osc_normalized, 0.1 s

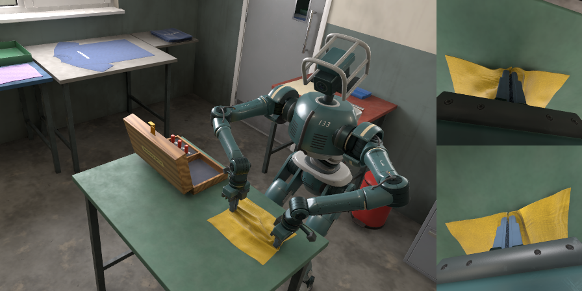R 487 -32 14, 1 1 -100, -100 -2 -1, 3. L 488 202 15, 1 -21 -98, 100 2 0, 3. Base. Camera 1329 676 988, -60 -60 -53, -74 66 10

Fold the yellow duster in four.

[0.000, 0.000, 0.000, 0.000, 0.000, 0.000, 1.00, 0.000, 0.000, 0.000, 0.000, 0.000, 0.000, 1.00, 0.000, 0.000, 0.000]
